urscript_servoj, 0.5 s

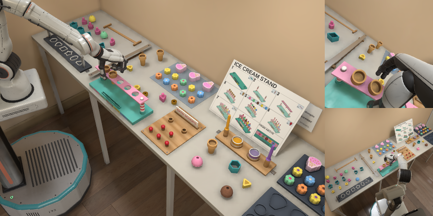R joints 27 5 122 40 39 -90, 558 -131 142, 0 3 -100, 97 26 1, 82, tips 21 14 177, 34 117 178, 9 118 178, -14 57 90, -30 55 81. Torso joints 482. Base. Camera 219 -1466 1204, 31 64 -70, 90 -43 0
servoj([0.4778, 0.0917, 2.1378, 0.6975, 0.6842, -1.5726])
rq_move(102)
set_thumb([0.021, 0.014, 0.177])
set_index([0.034, 0.117, 0.178])
set_middle([0.009, 0.118, 0.178])
set_ring([-0.014, 0.057, 0.090])
set_little([-0.030, 0.055, 0.081])
set_torso([0.482])
set_base([0.000, 0.000, 0.0000])

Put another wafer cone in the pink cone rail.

servoj([0.4687, 0.0503, 2.0989, 0.5957, 0.7415, -1.4767])
rq_move(101)
set_index([0.034, 0.118, 0.178])
set_ring([-0.014, 0.057, 0.094])
set_little([-0.030, 0.055, 0.084])
